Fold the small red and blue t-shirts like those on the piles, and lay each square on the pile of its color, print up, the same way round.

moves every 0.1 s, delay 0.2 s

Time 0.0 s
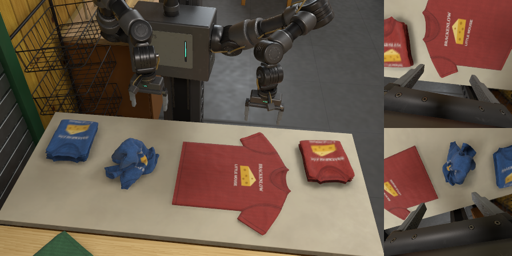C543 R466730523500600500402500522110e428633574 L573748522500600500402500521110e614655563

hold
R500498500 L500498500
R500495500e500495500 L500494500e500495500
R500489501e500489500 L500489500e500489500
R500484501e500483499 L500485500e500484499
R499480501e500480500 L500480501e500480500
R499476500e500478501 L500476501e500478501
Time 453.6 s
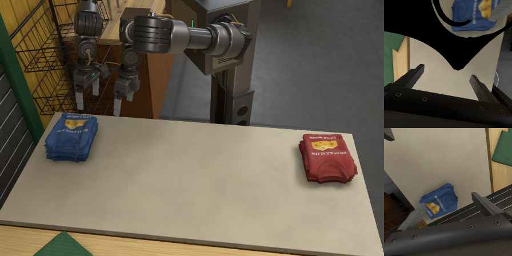C543 R411727529489598482474479406110e410645600 L445727519478596485526521594110e481630481

R505499500 L506500499
hold
hold
R500500500
hold
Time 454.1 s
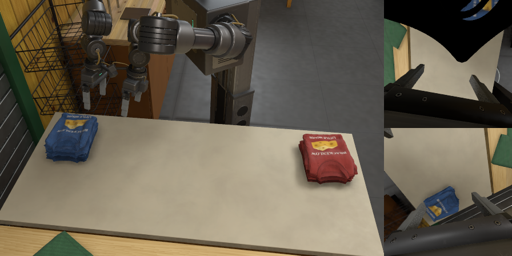C543 R415726528489598482473480406110e412643599 L449726518478596485527521594110e482629479

hold
hold
hold
hold
hold
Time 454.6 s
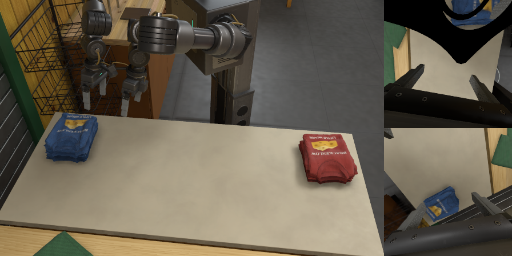C543 R415726528489598482473480406110e412643599 L449726518478596485527521594110e482629479

hold
hold
hold
hold
hold
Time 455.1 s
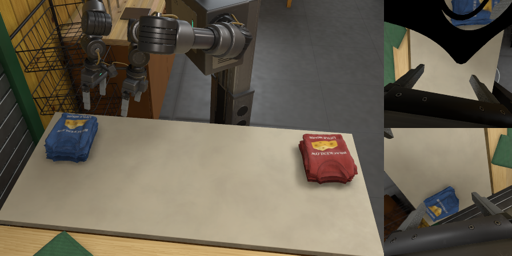C543 R415727528489598482473480406110e412643599 L449726518478596485527521594110e482629479

done
